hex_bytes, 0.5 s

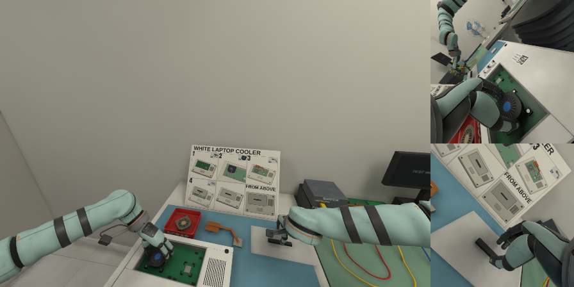R 224 492 375, 0 100 1, 22 -1 98, 24, tips 13 21 104, 18 58 105, 3 57 105. L -188 501 322, 0 100 0, -98 0 21, 50, tips 13 -8 105, 17 -70 105, 3 -71 105. Base. Camera 541, 0 35 93, 100 1 0

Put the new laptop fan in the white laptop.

800800800800800800B548008008008008008008008008007FC7F886181C7FC81E8F9800800800800800800800800800800800800
